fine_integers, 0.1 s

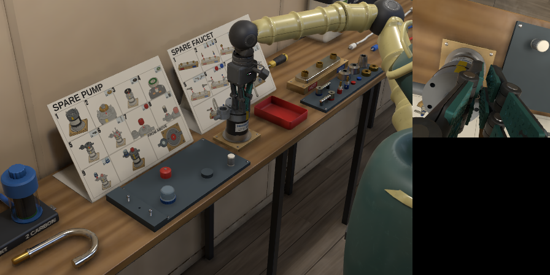R 633 -287 1017, 1 0 -100, 32 95 0, 7. Camera 28 1120 1910, 38 -74 -55, -89 -46 0
63252,-28733,101722,5026,30935,-9,732

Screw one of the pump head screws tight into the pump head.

63499,-28319,101586,8321,30220,-20,29
